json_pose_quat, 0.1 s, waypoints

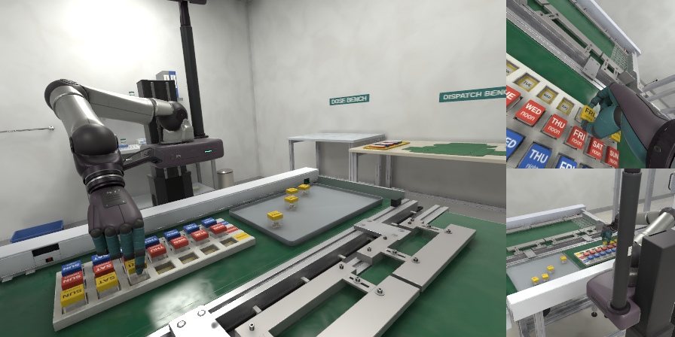R 607 -290 49, 0 0 -100, 100 2 0, 14, tips 16 27 124, 15 67 125, 7 45 63, -10 43 56, -22 42 51. Base. Camera 1067 -345 286, -80 56 -21, 59 81 -8
{"arm": {"position": [0.607, -0.290, 0.049], "rotation": [0.002, -0.701, -0.713, 0.000], "gripper": 0.014, "thumb": [0.016, 0.027, 0.124], "index": [0.015, 0.067, 0.125], "middle": [0.007, 0.045, 0.063], "ring": [-0.010, 0.043, 0.056], "little": [-0.022, 0.042, 0.051]}, "base": [0.000, 0.000, 0.000]}

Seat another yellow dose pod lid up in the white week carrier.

{"arm": {"position": [0.607, -0.290, 0.040], "gripper": 0.000, "thumb": [0.016, 0.042, 0.120], "index": [0.017, 0.054, 0.121], "ring": [-0.011, 0.042, 0.056], "little": [-0.021, 0.041, 0.052]}, "base": [-0.001, 0.000, 0.000]}
